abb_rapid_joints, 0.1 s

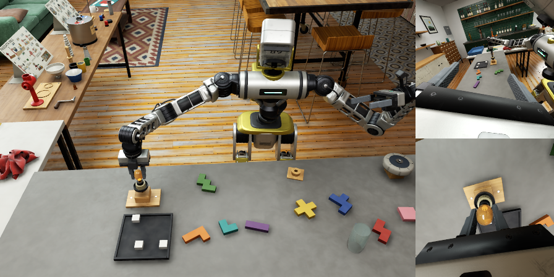R joints 66 58 -34 58 -122 111 163, 472 -543 143, 0 0 -100, -7 100 0, 33. L joints 28 53 31 108 -45 90 -52, 333 295 405, 24 -97 -7, -88 -19 -43, 110. Torso joints 408. Base. Camera 1375 -178 1088, -77 -7 -64, -7 100 -3
T_ROB_R: MoveAbsJ [65.8,57.7,-33.8,57.7,-121.6,111.3,163.5], vmax, fine, tool0;
T_ROB_R: g_MoveTo 33.1;
T_ROB_L: MoveAbsJ [27.7,53.2,31.0,108.1,-45.1,89.9,-52.2], vmax, fine, tool0;
T_ROB_L: g_MoveTo 110.0;
Set_torso [407.7];
Set_base [0.0,0.0,0.0];

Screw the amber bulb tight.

T_ROB_R: MoveAbsJ [65.8,57.6,-33.7,57.8,-121.6,111.3,164.5], vmax, fine, tool0;
T_ROB_R: g_MoveTo 24.2;
T_ROB_L: MoveAbsJ [27.7,53.2,31.0,108.0,-45.1,89.9,-52.2], vmax, fine, tool0;
Set_base [0.1,0.0,0.0];
